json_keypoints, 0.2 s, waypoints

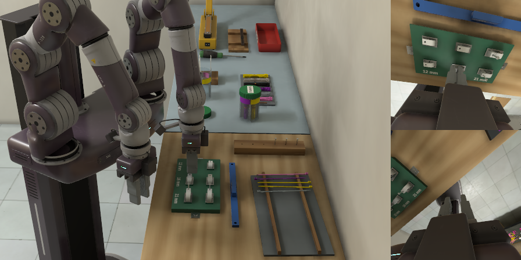R 306 -168 117, 0 0 -100, 0 -100 0, 24. L 299 81 57, 1 -1 -100, 50 -87 1, 5. Base. Camera 1016 -1020 920, -47 73 -49, 84 54 0
{"right": {"points": [305.7, -168.1, 237.4, 306.3, -145.3, 117.5, 306.3, -189.8, 117.3]}, "left": {"points": [297.5, 81.1, 177.4, 305.5, 69.7, 57.6, 293.1, 91.3, 57.3]}, "base": [0.0, 0.0, 0.000]}

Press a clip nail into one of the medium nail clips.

{"right": {"points": [305.4, -168.0, 237.4, 306.1, -145.1, 117.5, 306.1, -189.6, 117.3]}, "left": {"points": [297.6, 81.2, 177.0, 304.1, 72.1, 57.1, 294.2, 89.4, 56.9]}, "base": [-0.1, -0.2, 0.000]}
